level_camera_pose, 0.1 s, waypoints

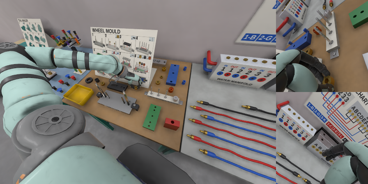R 469 135 34, 0 100 0, 54 0 84, 81, tips 13 -10 103, 18 89 104, 3 90 105. L -58 421 351, 0 100 0, -99 0 -13, 13, tips 13 -26 104, 20 -51 105, 5 -51 106. Base. Head 33 44. Camera 1299, -9 80 59, 99 11 0
R617534258500600500554500584081t500500500i500500500m500500500 L486605338500600500401500487013t500500500i500500500m500500500 B500500500 E500500

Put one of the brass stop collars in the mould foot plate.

L486595338501600500401501488000t501488496i499506498m500506497
